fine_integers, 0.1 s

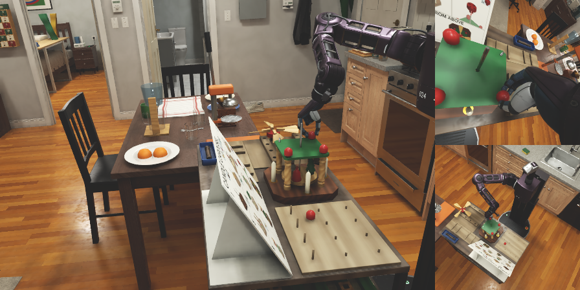R 414 -141 165, -21 16 -97, 80 -54 -26, 18, tips 12 24 104, 20 54 105, 4 55 105, -9 36 47, -18 35 43. Base. Camera 792 913 617, -5 -91 -40, -100 8 -5
41389,-14103,16522,-25572,-13629,1587,1806,1168,2376,10388,2014,5422,10530,449,5462,10525,-878,3568,4681,-1831,3548,4257,0,0,0

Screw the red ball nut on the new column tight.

41380,-14082,16493,-28203,-5996,685,335,1490,3425,10117,1901,4780,10386,457,5024,10371,-847,3542,4700,-1794,3550,4247,1,13,3
